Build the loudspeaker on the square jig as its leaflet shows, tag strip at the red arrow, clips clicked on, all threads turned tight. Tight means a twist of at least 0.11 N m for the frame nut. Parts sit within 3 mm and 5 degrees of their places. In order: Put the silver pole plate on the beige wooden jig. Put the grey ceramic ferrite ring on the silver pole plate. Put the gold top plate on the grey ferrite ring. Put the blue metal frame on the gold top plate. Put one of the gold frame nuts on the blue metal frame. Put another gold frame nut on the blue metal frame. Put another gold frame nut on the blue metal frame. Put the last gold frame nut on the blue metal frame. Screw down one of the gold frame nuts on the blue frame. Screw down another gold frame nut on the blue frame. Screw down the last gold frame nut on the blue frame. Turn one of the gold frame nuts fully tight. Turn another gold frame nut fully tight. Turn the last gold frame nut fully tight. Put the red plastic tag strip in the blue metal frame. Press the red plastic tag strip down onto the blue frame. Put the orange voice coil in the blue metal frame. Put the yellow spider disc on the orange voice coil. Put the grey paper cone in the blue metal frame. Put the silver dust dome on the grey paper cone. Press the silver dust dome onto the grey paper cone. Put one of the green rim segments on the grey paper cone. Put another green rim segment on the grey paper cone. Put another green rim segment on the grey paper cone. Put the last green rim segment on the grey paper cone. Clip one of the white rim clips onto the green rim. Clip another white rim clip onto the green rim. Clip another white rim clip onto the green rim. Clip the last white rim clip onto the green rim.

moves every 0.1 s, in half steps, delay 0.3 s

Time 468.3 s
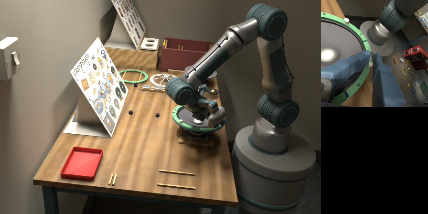C529 R570660520571562534561471426011e594567532

R502510501
R502514501
R503516502
R506512502
hold
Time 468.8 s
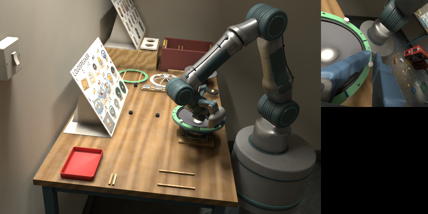C529 R569661520571562534561471426012e594567532

hold
hold
R503506502
R503508502
R503510502
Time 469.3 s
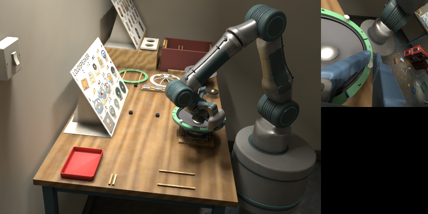C529 R569663519571562534561471426011e593567532

hold
hold
hold
hold
R503512502
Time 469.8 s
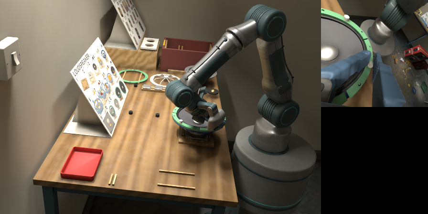C529 R569663519571562534561471426011e593568532

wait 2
R503504502
R503496502500500500504
hold
R505496504
R503496502
hold
R503496500
